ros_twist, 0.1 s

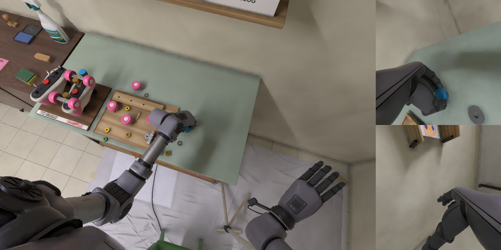R 444 -255 299, 75 -49 -44, 58 16 80, 96, tips 15 -12 123, 26 105 124, 5 106 125, -16 106 122, -40 102 103. L 464 201 23, 0 0 -100, -86 50 0, 23, tips 15 -25 124, 22 -64 125, 5 -62 125, -12 -41 58, -27 -38 53. Base. Head 33 69. Camera 207 30 869, 30 20 -93, 54 -84 0

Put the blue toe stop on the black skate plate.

right_twist: {linear: {x: 0.000, y: 0.000, z: 0.000}, angular: {x: 0.00, y: 0.00, z: 0.00}}
right_gripper: {position: 0.096}
right_thumb: {thumb_x: 0.000, thumb_y: 0.000, thumb_z: 0.000}
right_index: {index_x: 0.000, index_y: 0.000, index_z: 0.000}
right_middle: {middle_x: 0.000, middle_y: 0.000, middle_z: 0.000}
right_ring: {ring_x: 0.000, ring_y: 0.000, ring_z: 0.000}
right_little: {little_x: 0.000, little_y: 0.000, little_z: 0.000}
left_twist: {linear: {x: -0.002, y: 0.004, z: 0.035}, angular: {x: 0.00, y: 0.00, z: 0.04}}
left_gripper: {position: 0.009}
left_thumb: {thumb_x: 0.004, thumb_y: -0.010, thumb_z: 0.003}
left_index: {index_x: 0.000, index_y: 0.000, index_z: 0.000}
left_middle: {middle_x: 0.000, middle_y: 0.000, middle_z: 0.000}
left_ring: {ring_x: 0.000, ring_y: 0.000, ring_z: 0.000}
left_little: {little_x: -0.001, little_y: -0.009, little_z: -0.015}
cmd_vel: {linear: {x: 0.000, y: 0.000}, angular: {z: 0.00}}
head: {pan: 0.00, tilt: 0.00}
